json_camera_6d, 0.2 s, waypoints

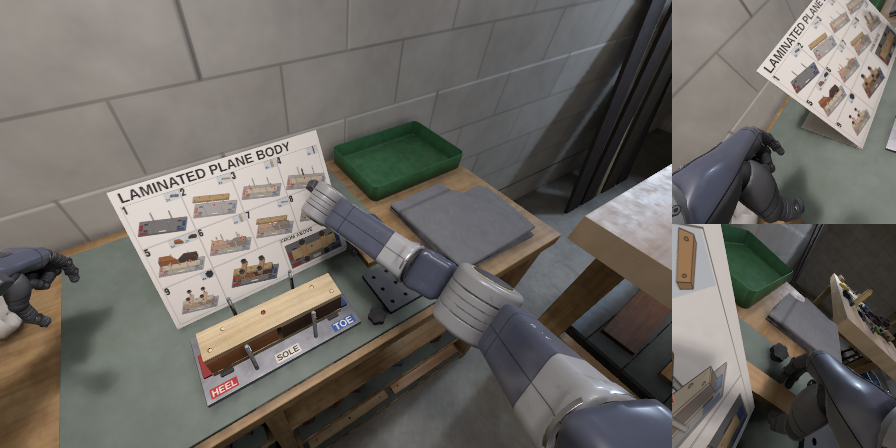R 68 58 790, 0 69 72, 86 -36 35, 39, tips 15 19 124, 24 74 125, 7 74 125, -10 40 66, -21 39 59. L -458 120 526, 0 70 72, 0 72 -70, 44, tips 15 -6 124, 15 -87 125, 6 -44 74, -10 -40 66, -21 -39 59. Base. Head 0 46. Camera 644, 0 -69 -72
{"right": {"position": [0.068, 0.058, 0.790], "rotation": [-0.506, -0.622, 0.597, 0.862, -0.362, 0.354], "gripper": 0.039, "thumb": [0.015, 0.019, 0.124], "index": [0.024, 0.074, 0.125], "middle": [0.007, 0.074, 0.125], "ring": [-0.010, 0.040, 0.066], "little": [-0.021, 0.039, 0.059]}, "left": {"position": [-0.458, 0.120, 0.526], "rotation": [1.000, 0.000, -0.002, -0.001, 0.717, -0.697], "gripper": 0.044, "thumb": [0.015, -0.006, 0.124], "index": [0.015, -0.087, 0.125], "middle": [0.006, -0.044, 0.074], "ring": [-0.010, -0.040, 0.066], "little": [-0.021, -0.039, 0.059]}, "base": [0.000, 0.000, 0.000], "head": [-0.001, 0.802]}

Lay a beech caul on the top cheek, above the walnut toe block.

{"right": {"position": [0.068, 0.061, 0.793], "rotation": [-0.506, -0.623, 0.597, 0.862, -0.362, 0.354], "gripper": 0.032, "thumb": [0.015, 0.023, 0.124], "index": [0.024, 0.069, 0.125], "middle": [0.007, 0.069, 0.125], "ring": [-0.010, 0.040, 0.067], "little": [-0.021, 0.039, 0.059]}, "left": {"position": [-0.458, 0.120, 0.526], "rotation": [1.000, -0.001, -0.002, -0.001, 0.717, -0.697], "gripper": 0.044, "thumb": [0.015, -0.006, 0.124], "index": [0.015, -0.087, 0.126], "middle": [0.006, -0.044, 0.074], "ring": [-0.010, -0.040, 0.065], "little": [-0.021, -0.039, 0.059]}, "base": [0.000, 0.000, 0.000], "head": [-0.002, 0.802]}
